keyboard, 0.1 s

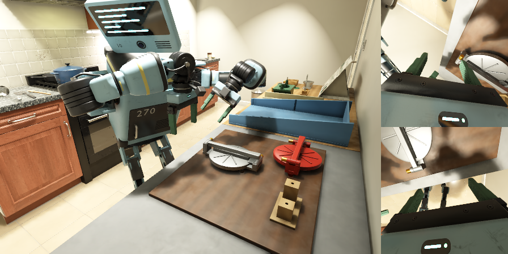R -30 290 707, 0 100 0, -56 0 -83, 110. L 79 299 842, -63 74 -24, 73 46 -51, 79. Base. Camera 452, -1 39 92, 100 3 0

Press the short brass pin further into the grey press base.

L> r4 w3 z31
